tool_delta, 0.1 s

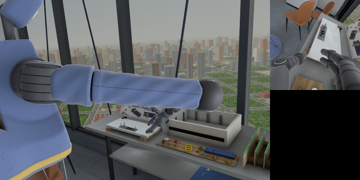R 57 585 1344, -56 68 47, 41 -27 87, 42, tips 0 -37 177, 15 27 178, -15 28 178. Base. Camera 684, -2 23 97, 100 8 0

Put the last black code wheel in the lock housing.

R482494486500500500491t500503499i500496499m500496499 B500500500
